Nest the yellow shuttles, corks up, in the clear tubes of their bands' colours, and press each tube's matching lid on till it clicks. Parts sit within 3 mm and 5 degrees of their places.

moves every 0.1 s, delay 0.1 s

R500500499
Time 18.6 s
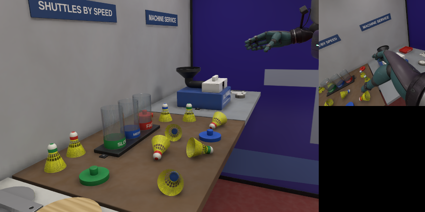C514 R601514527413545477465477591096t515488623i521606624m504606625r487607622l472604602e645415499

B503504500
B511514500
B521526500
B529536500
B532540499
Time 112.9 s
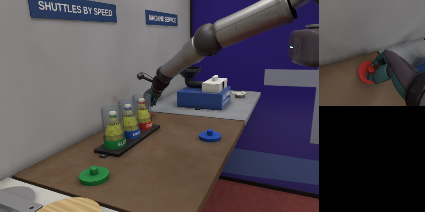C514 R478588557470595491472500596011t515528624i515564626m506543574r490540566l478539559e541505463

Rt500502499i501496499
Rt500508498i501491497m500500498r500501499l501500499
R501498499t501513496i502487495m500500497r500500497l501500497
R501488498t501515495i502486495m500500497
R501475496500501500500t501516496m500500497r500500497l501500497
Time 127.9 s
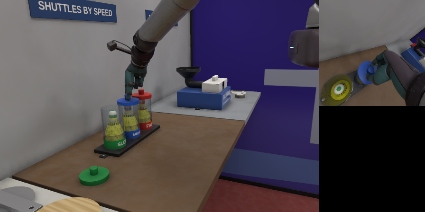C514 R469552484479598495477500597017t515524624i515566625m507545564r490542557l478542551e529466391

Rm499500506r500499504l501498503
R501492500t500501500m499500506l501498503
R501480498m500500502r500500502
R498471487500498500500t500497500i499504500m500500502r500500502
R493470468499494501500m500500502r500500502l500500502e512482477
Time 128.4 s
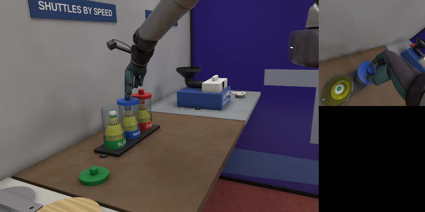C514 R469550484479598495477501597018t515524624i515569625m506544572r490541563l479538557e530464391

R489478450499491501500i500503500r500500502
R485490437499489502500r500500502
R484501432499488502500l500501501e520496463
R484510430499488502500
R484517430499488502500
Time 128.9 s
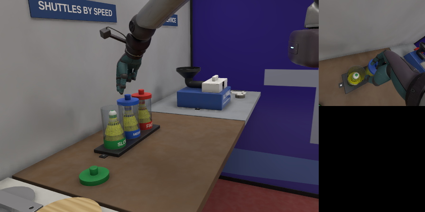C514 R464543466478597491467501594023t515521624i515573625m506544574r490541566l479538559e536458380

R484521431499488502500
R484526432499488502500e515513475
R485530434499488502500e514517477
R485535436499488502500e512522480
R486539439499488502500e510523484
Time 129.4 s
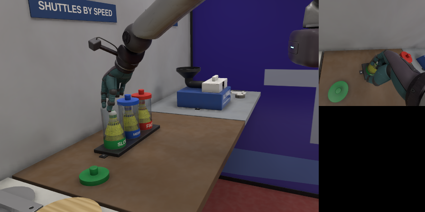C514 R458552439478597487452501588023t515521624i515573625m506544574r490541566l478539560e542462368

R487545444499488502500e504527491
R489552451499488502500e501529496
R492553461499489502500
R495549473500491502500
R498537485500494501500
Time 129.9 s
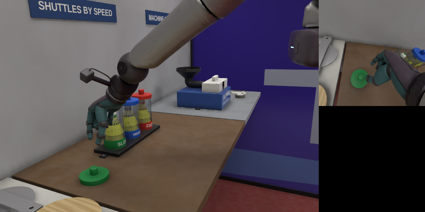C514 R452570417478596482438500579023t515521624i515573625m506544574r490541566l478539560e544472365

hold
R501509499
hold
hold
hold
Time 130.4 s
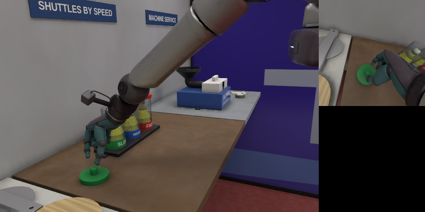C514 R451579413478596481434500575023t515521624i515573625m506544574r490541566l478539560e543477367

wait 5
R502507501
R501515500499500501500
R501522501e498517505
R501523501t500504500i499495500
R502518501
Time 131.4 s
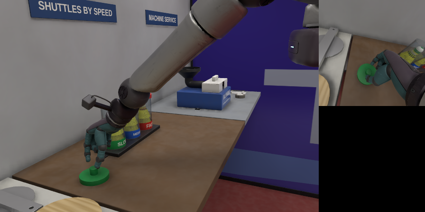C514 R451583413478596481434500575023t515521624i515573625m506544574r490541566l478539560e542479368

R502512501t500504500i500495500
Rt500504500i500494500
Ri500494500
Rt500503500i500494500
Rt500504500i501494500
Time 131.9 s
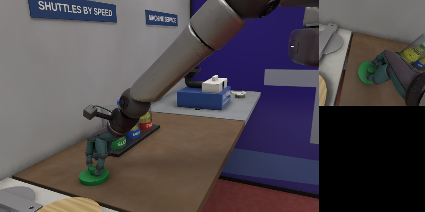C514 R451588413478596480434500575013t515527624i515565626m506544574r490541566l478539560e541483369

hold
Rt500504499i501495498
R502498500t501509497i501490496m500500497r500500497l501500498
R502488501t501514496i502486495
R502475503500501500500m500500497r500500497l501500497
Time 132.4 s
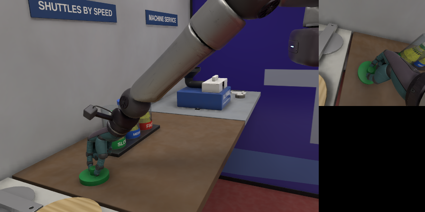C514 R451588413478596480434500575010t515528624i516561625m506544574r490541565l479539559e541483369

R503459508500503500500t501514496m500500497r500500497e504472492
R504447514500505500500m500500497l501500497
R505440522500506500500m500500497r500500497
R506438528500507500500e505463496
R507440535500507500500m500500497r500501497l500500498e502466501
